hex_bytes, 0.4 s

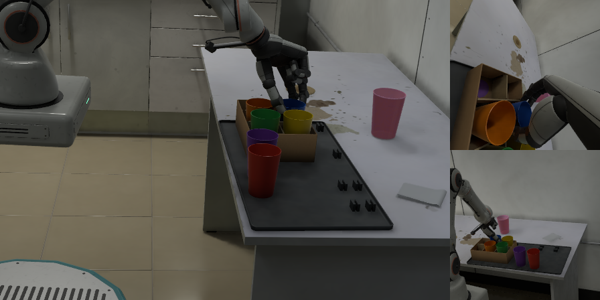R 205 629 1803, 38 89 -25, 54 0 84, 63, tips 21 24 176, 34 108 178, 9 109 178, -15 61 79, -31 59 72. Camera 739, 2 39 92, 100 -6 0

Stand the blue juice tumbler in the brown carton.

8008008008008008008867FC77D80D80584180580285380F800800800800800800
